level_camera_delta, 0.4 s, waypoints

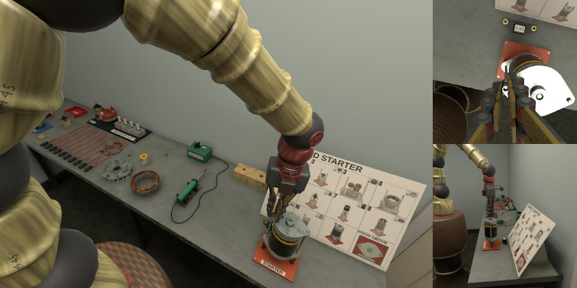R 176 502 360, -1 100 0, 97 1 -25, 7. Base. Camera 710, 1 60 80, 100 -2 0

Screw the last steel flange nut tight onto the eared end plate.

R500498500500500500512 B500500500
